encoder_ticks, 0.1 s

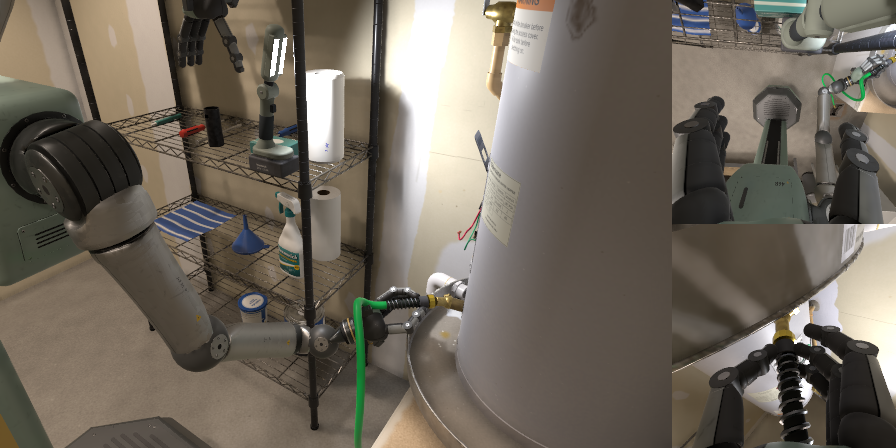R joints 8 11 -8 53 65 25 -46, 561 -536 711, 63 -70 33, 70 70 15, 17, tips 0 -16 145, 23 31 147, 0 19 146, -23 11 141. L joints 157 -15 -134 65 -76 83 -118, 483 -46 1213, 0 0 -100, 0 -100 0, 126, tips 0 76 145, 23 -74 147, 0 -74 147, -23 -74 147. Torso joints 624. Camera -194 -815 1355, 73 49 -48, 55 -83 0
2136,2169,1953,2653,2790,2330,1524,17,0,-16,145,23,31,147,0,19,146,-23,11,141,3832,1879,526,2790,1182,2990,700,126,0,76,145,23,-74,147,0,-74,147,-23,-74,147,624

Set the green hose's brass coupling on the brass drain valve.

2131,2174,1949,2664,2786,2318,1516,2,0,8,133,23,31,147,0,-13,130,-23,5,139,3832,1879,527,2791,1181,2989,700,126,0,76,145,23,-74,147,0,-74,147,-23,-74,147,625
